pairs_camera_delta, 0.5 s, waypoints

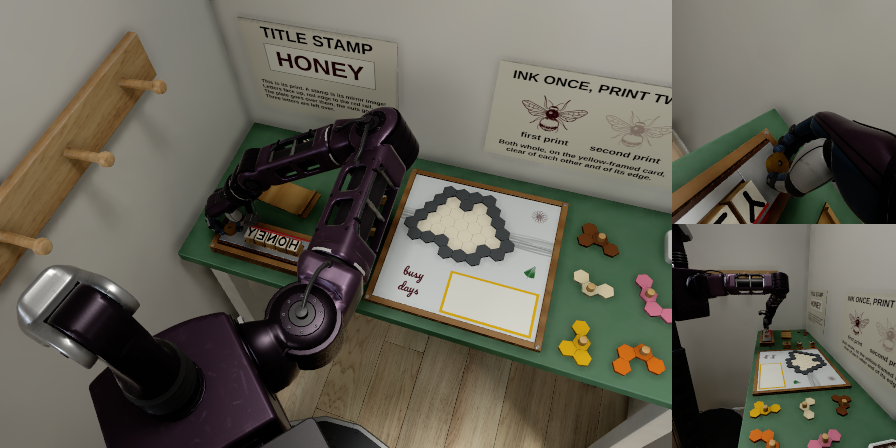R -219 8 1146, 11 54 84, -99 -1 14, 20, tips 12 23 104, 20 55 105, 5 56 105, -8 34 55, -18 33 50. Base. Camera 980, -10 -54 -84

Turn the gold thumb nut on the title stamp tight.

position x=-1 y=+0 z=+0 rotation rx=+3.2 ry=+16.4 rz=+26.4 grip=-18 thumb thumb_x=+4 thumb_y=+14 thumb_z=-4 index index_x=-2 index_y=-10 index_z=-3 middle middle_x=+0 middle_y=-9 middle_z=-3 ring ring_x=+0 ring_y=+0 ring_z=-4 little little_x=+1 little_y=+0 little_z=-3 | base forward=+0 left=+0 turn_left=+0.0
